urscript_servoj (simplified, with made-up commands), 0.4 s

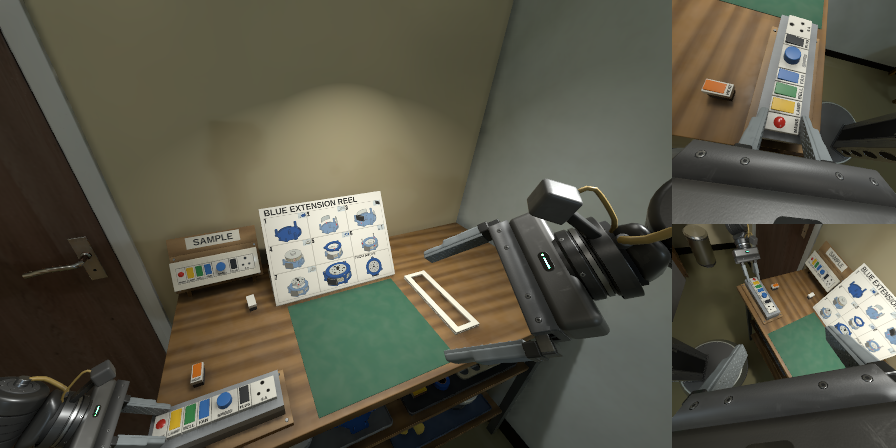R joints 104 44 -53 141 -67 16 -80, 378 -86 384, 21 73 -66, 91 10 40, 110. L joints 85 99 -113 134 -32 5 -124, 322 361 66, 33 -60 -72, -88 -48 -1, 44. Torso joints 748. Base. Camera 140 13 610, 86 12 -49, 14 -99 0
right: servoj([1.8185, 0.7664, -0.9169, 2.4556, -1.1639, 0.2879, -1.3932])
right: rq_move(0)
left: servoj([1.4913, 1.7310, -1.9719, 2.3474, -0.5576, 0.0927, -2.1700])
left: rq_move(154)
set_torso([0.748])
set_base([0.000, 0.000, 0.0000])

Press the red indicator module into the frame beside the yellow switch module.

right: servoj([1.8164, 0.7668, -0.9175, 2.4570, -1.1635, 0.2858, -1.3939])
left: servoj([1.4894, 1.7295, -1.9735, 2.3454, -0.5549, 0.0925, -2.1723])
left: rq_move(119)
set_base([0.000, 0.000, 0.0006])
